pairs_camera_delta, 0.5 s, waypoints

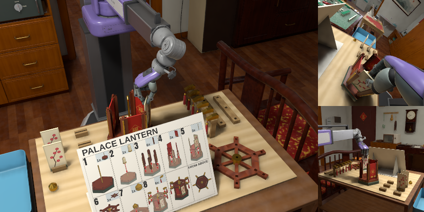R -47 -19 1258, 6 80 60, -100 9 -1, 0, tips 17 42 122, 21 57 121, 5 54 120, -8 31 78, -18 32 70. Base. Camera 1803, -1 -77 -64

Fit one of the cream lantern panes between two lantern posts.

position x=+0 y=+29 z=+25 rotation rx=+0.0 ry=+0.0 rz=-0.1 thumb thumb_x=+1 thumb_y=+12 thumb_z=-5 index index_x=+0 index_y=-7 index_z=-2 middle middle_x=+0 middle_y=-6 middle_z=-3 ring ring_x=+0 ring_y=+0 ring_z=-1 little little_x=+1 little_y=+0 little_z=+0 | base forward=+0 left=+0 turn_left=+0.0
